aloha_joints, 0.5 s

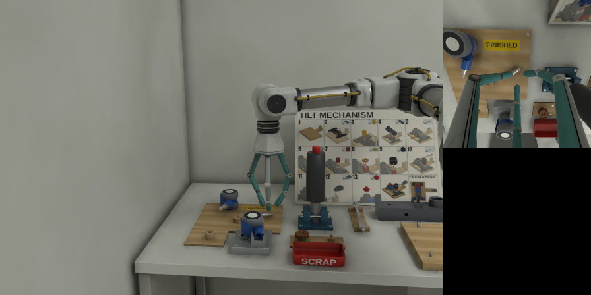R joints 116 67 -105 106 95 -87 -135, 593 -404 829, 0 0 -100, -99 12 0, 31, tips 0 -20 200, 20 12 199, -20 12 199. Torso joints 213. Base. Camera 64 679 1277, 52 -82 -23, -85 -52 -3
[2.018, 1.162, -1.836, 1.848, 1.663, -1.525, -2.352, 0.18, 0.000, -0.020, 0.200, 0.020, 0.012, 0.199, -0.020, 0.012, 0.199, 0.213, 0.000, 0.000, 0.000]

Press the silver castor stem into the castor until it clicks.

[1.983, 1.158, -1.886, 1.817, 1.632, -1.452, -2.381, 0.12, 0.000, -0.017, 0.200, 0.014, 0.009, 0.199, -0.015, 0.009, 0.199, 0.213, 0.000, 0.000, 0.000]
